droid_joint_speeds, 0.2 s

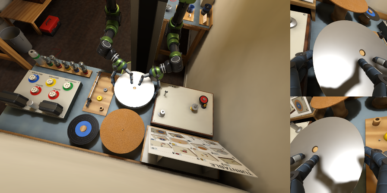R joints -8 -21 126 60 -70 69, 448 -45 107, 64 34 -68, 24 -94 -25, 99, tips 0 -54 145, 12 62 145, -12 62 145. L joints 8 -21 126 66 -83 62, 448 111 106, 65 -34 -68, -23 -94 25, 99, tips 0 54 145, 12 -62 145, -12 -62 145. Torso joints 612. Base. Camera 862 110 889, -41 0 -91, -19 98 9

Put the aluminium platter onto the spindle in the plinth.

[-0.03, 0.00, 0.00, -0.01, 0.02, 0.02, 0.31, 0.000, 0.000, 0.000, 0.000, -0.013, 0.003, 0.000, -0.017, 0.003, -0.03, -0.01, 0.00, -0.01, 0.03, 0.00, 0.31, 0.000, 0.000, 0.000, 0.000, 0.016, -0.001, 0.000, 0.010, 0.003, 0.000, 0.000, 0.000, 0.00]
